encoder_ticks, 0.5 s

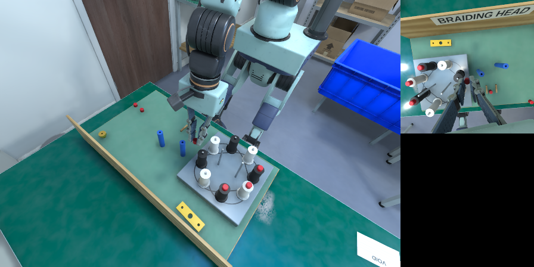R joints 0 34 8 111 -8 29 3, 514 50 161, 10 1 -99, 17 -99 0, 15. Torso joints 308. Base. Camera 760 233 589, -49 -34 -80, -63 77 6
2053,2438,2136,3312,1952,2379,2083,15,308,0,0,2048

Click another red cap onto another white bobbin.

1941,2333,2181,3422,1941,2384,2122,0,308,0,0,2048
